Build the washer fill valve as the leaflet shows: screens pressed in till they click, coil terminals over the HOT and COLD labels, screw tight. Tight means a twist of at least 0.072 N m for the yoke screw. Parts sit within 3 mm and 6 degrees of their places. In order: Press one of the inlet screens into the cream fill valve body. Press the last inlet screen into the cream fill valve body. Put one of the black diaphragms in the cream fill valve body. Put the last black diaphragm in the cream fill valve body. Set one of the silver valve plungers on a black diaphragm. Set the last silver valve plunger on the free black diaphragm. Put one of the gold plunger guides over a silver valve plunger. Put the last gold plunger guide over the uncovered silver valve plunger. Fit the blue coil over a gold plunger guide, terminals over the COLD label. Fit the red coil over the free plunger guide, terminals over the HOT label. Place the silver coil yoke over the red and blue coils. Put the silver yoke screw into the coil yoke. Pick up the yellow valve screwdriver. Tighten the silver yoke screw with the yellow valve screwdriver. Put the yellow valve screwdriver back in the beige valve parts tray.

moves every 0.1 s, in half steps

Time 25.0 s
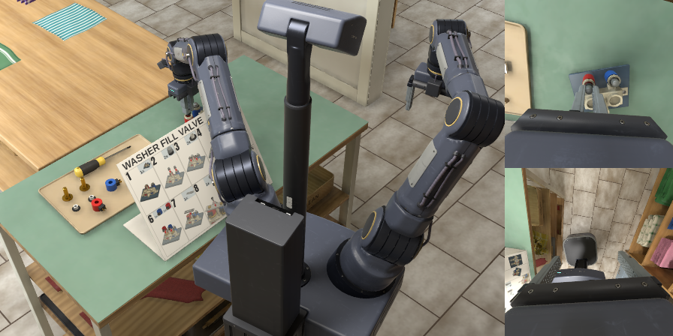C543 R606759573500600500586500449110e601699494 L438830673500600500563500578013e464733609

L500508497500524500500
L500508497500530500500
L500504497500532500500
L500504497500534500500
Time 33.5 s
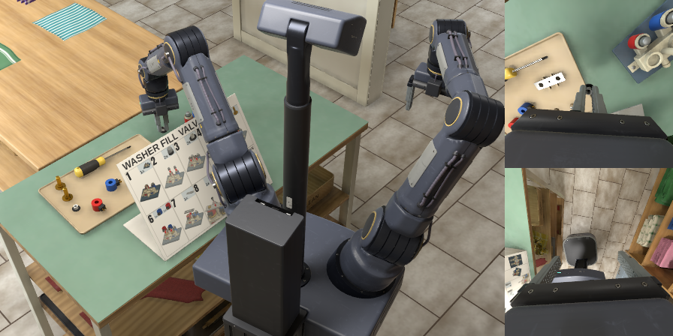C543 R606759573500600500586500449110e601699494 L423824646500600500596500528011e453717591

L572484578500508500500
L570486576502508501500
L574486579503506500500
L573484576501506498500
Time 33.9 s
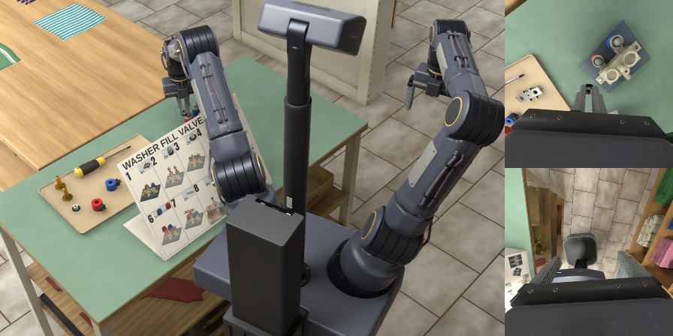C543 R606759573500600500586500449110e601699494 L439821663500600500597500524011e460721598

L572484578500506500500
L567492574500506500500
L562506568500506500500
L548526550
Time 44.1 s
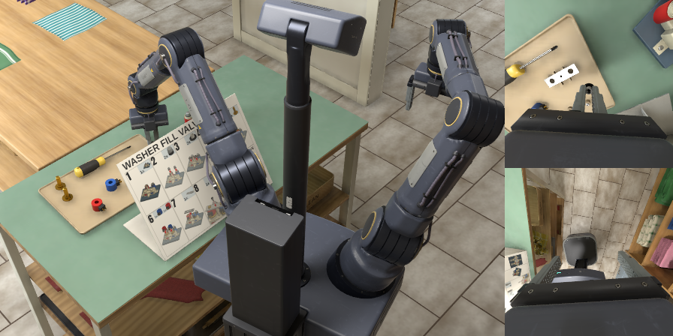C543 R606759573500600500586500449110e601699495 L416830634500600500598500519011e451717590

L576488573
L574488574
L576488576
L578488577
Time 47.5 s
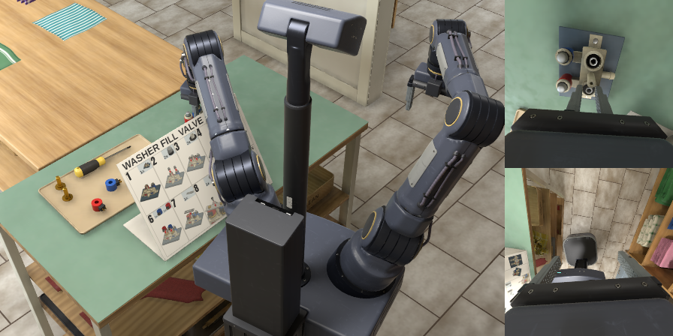C543 R606759573500600500586500449110e601699494 L449834668500600500593500464024e462729606

L495458489500498500500
L477458461500490500500
L458472432500484500500
L445486415500480500500
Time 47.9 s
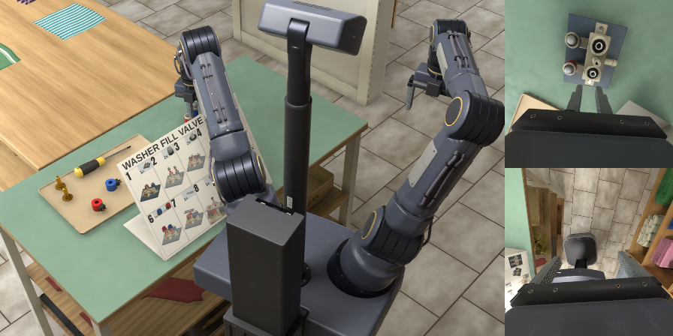C543 R606759573500600500586500449110e601699494 L444827660499600500595501470024e460722599

L445496413500480500500
L442500410500478500500
L443498411500478500500
L443498409498478499500
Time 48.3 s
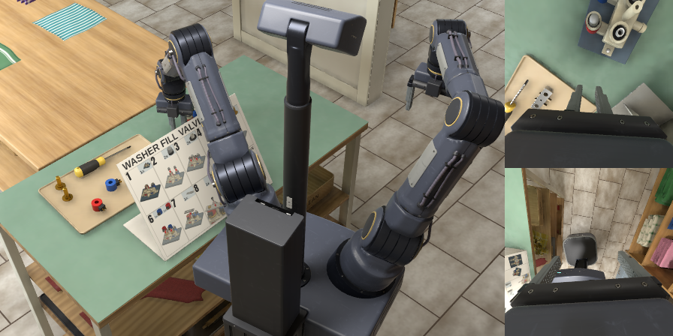C543 R606759573500600500586500449110e601699494 L432827642500600500599500485024e456715589

L443498409498478499500
L443500411500478500500
L445500413500478500500
L443498411500478500500
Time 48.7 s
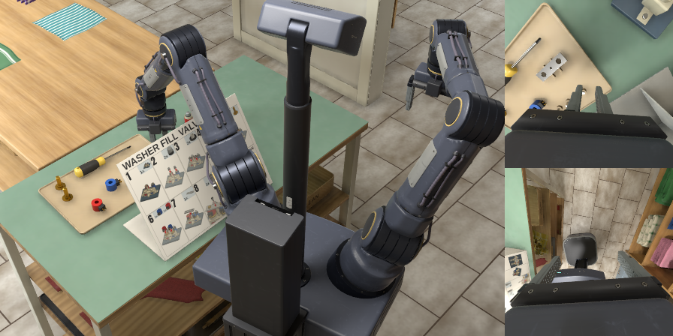C543 R606759573500600500586500449110e601699495 L419827623500600500600500502024e452711581

L445500413500478500500
L451506422500480500500
L456514431499484502500
L472522457499490502500
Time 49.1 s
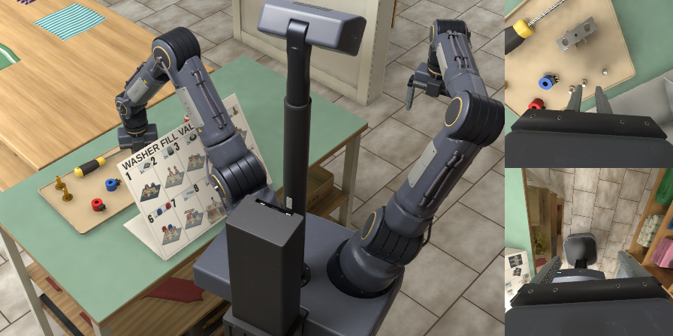C543 R606759573500600500586500449110e601699495 L408829606500600500599500517024e449710576

L489524482
L498514496
hold
hold
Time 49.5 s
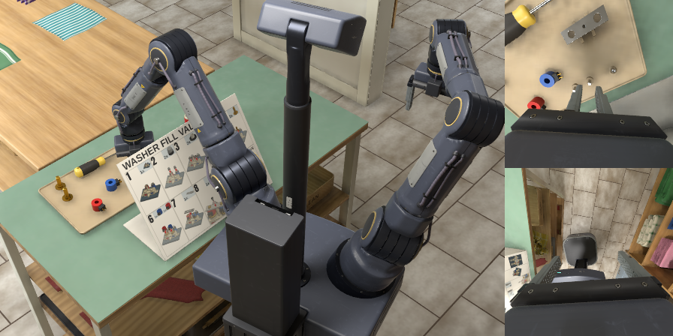C543 R606759573500600500586500449110e601699495 L407832604500600500598500518024e447712578

hold
L502510497
L502524497
L502534497
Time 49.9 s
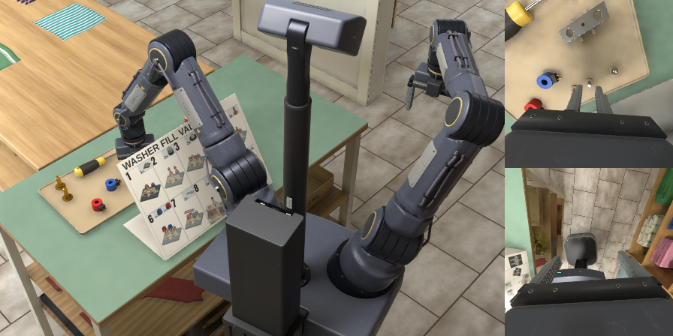C543 R606759573500600500586500449110e601699495 L407836604500600500598500519024e446713579

L501536498
L501526498
L501516498
hold
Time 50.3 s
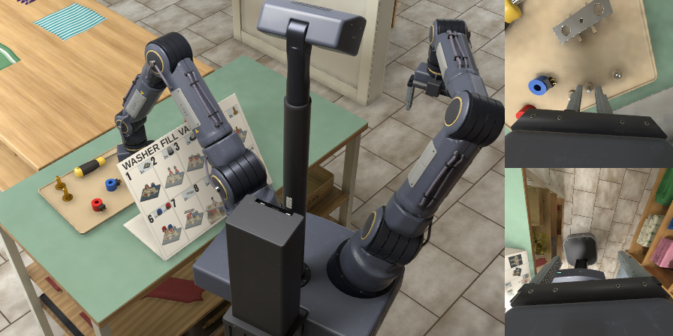C543 R606759573500600500586500449110e601699495 L407841604500600500598500519024e443717582

L500502497
hold
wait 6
L501498498501500498476
hold
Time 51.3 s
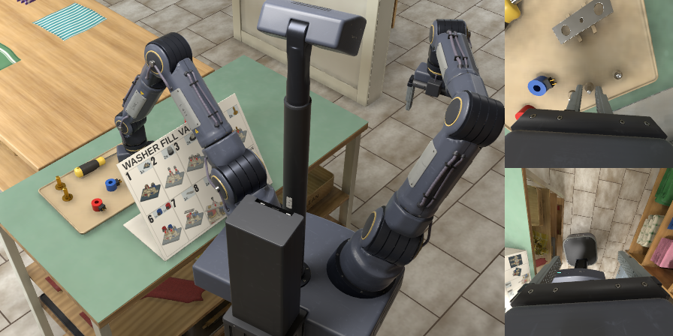C543 R606759573500600500586500449110e601699495 L407842604500600500598500518024e443717582

hold
hold
hold
hold
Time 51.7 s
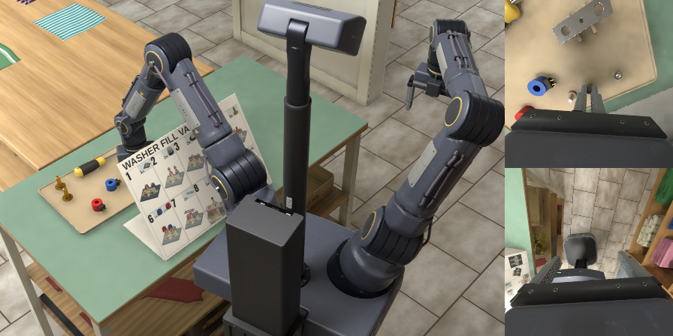C543 R606759573500600500586500449110e601699495 L407842604500600500598500518007e443717582

hold
hold
L501486498
L501464498
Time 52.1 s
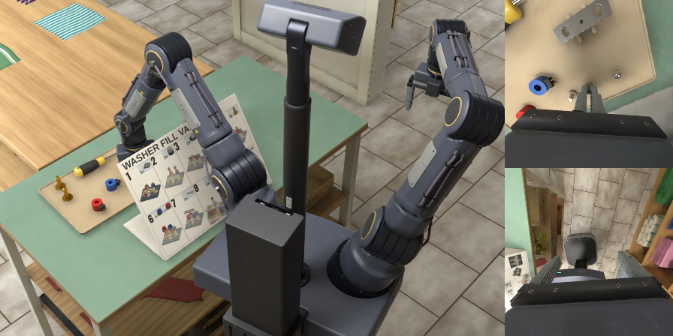C543 R606759573500600500586500449110e601699495 L407840604500600500598500519007e443716582

L512450514
L529450541
L543460566
L551472579
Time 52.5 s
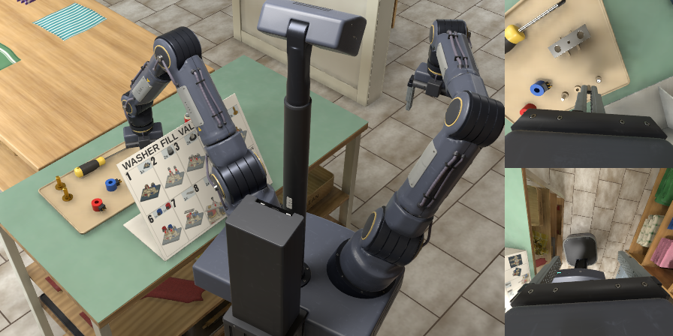C543 R606759573500600500586500449110e601699495 L414831615500600500598500519007e449712580

L556478586
L557480589
L555482585
L556482586
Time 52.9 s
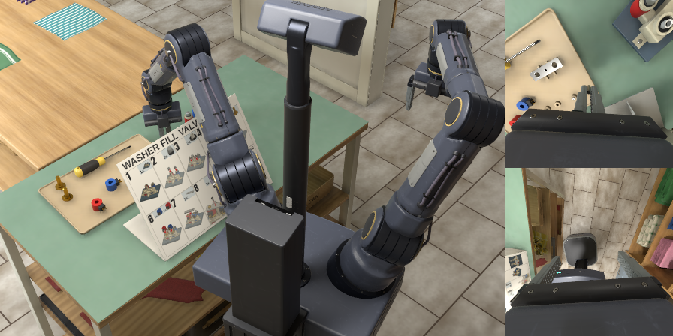C543 R606759573500600500586500449110e601699495 L426827634500600500598500519007e455713586

L556482586
L555480585
L556480586
L556480586
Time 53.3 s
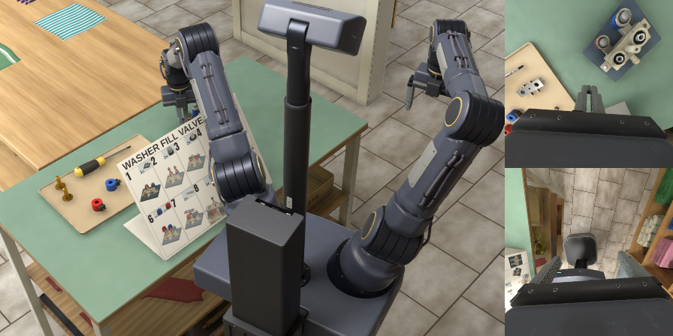C543 R606759573500600500586500449110e601699494 L438823653500600500598500519007e460717594

L556480586
L555480587
L553484583
L553490581
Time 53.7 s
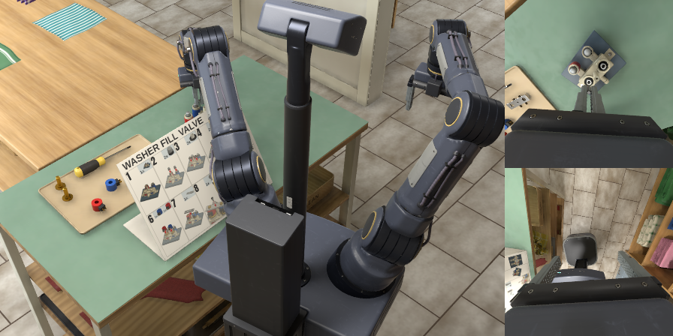C543 R606759573500600500586500449110e601699494 L450819672500600500598500519007e466724603

L543510564
L526536536
L511546515
L502536504
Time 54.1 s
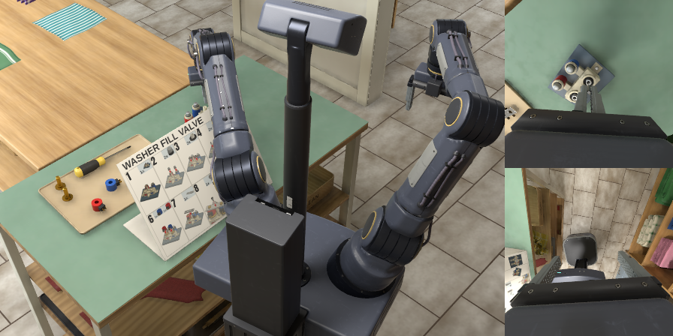C543 R606759573500600500586500449110e601699494 L455827680500600500598500519007e469733611

L500520497
hold
hold
hold
L500498497
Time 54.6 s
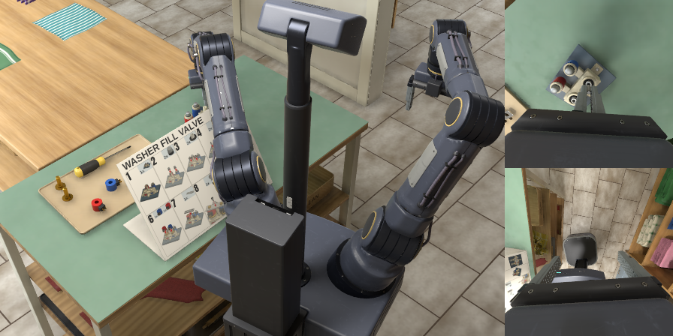C543 R606759573500600500586500449110e601699494 L455829680500600500598500519007e469734611

L500498497500502500500
L500502497500510500500
L501506498500520500500
L501508498500530500500
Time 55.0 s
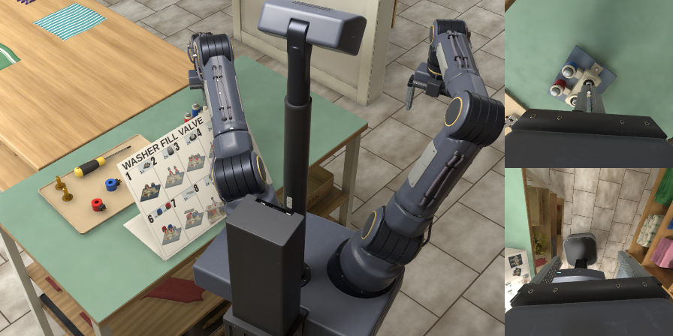C543 R606759573500600500586500449110e601699494 L455830680500600500599500511007e469735612

L501504498500536500500
L500502497502538501500
L500502497502538501500
L500504497500538500500
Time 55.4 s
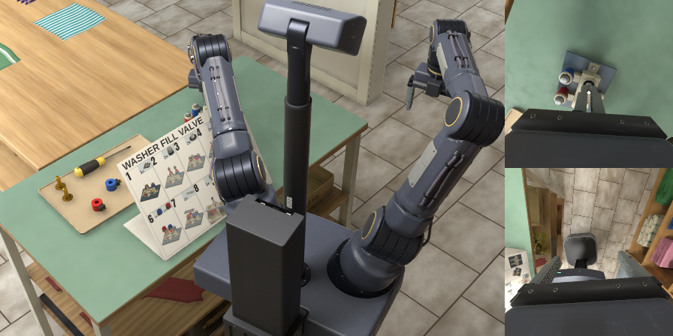C543 R606759573500600500586500449110e601699494 L455831680500600500599500483007e467735612

L500504497500538500500
L501502498500534500500
L500502497500526500500
L500502497500514500500
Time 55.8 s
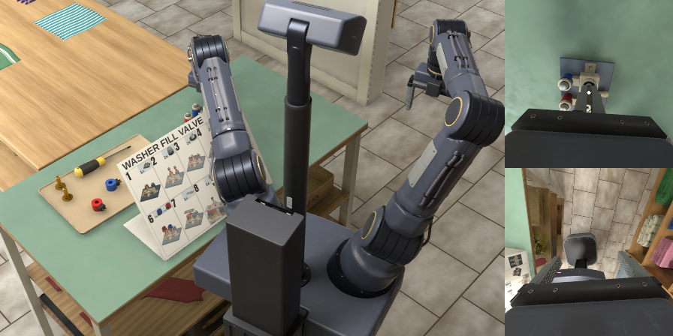C543 R606759573500600500586500449110e601699494 L455832680500600500591500459007e465736612

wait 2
L501496498500500500517
hold
L502498497
hold
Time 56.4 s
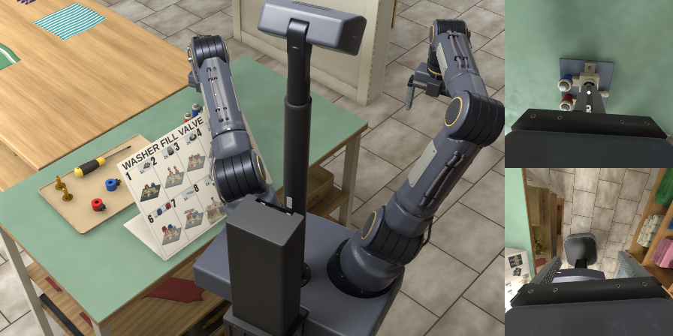C543 R606759573500600500586500449110e601699494 L455832680500600500590500457014e465737612

hold
hold
L500494497
L498474496
